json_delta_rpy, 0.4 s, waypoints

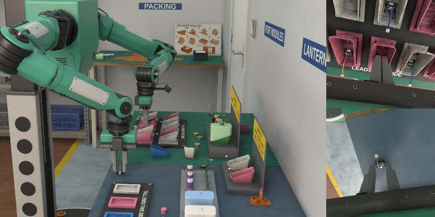R 335 -449 824, 0 1 -100, 100 2 0, 20. L 373 -18 842, 0 1 -100, 1 -100 -1, 0. Base. Camera 560 -1728 1382, -6 96 -27, 100 7 1

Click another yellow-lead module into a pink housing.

{"right": {"position": {"x": -0.3, "y": 0.6, "z": -1.6}, "rotation": {"roll": 0.0, "pitch": -0.1, "yaw": 0.1}, "grip": 0.00}, "left": {"position": {"x": -0.2, "y": 0.1, "z": -4.5}, "rotation": {"roll": 0.0, "pitch": 0.1, "yaw": 0.5}}, "base": {"forward": 0.0, "left": 0.1, "turn_left": 0.0}}
